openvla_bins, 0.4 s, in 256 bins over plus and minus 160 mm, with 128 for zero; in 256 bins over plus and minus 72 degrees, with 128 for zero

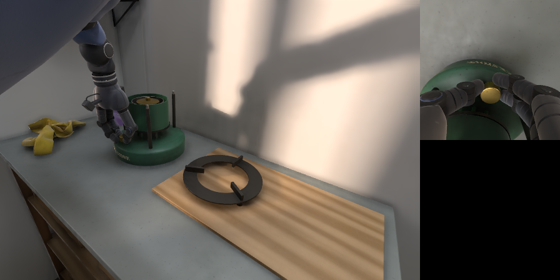R -286 -11 684, 0 83 56, -89 -26 38, 18, tips 0 -21 176, 15 13 175, -15 26 179. Camera 1239, 6 -89 -45

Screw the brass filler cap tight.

124 126 132 125 177 153 1 128 124 130 128 128 128 128 132 129
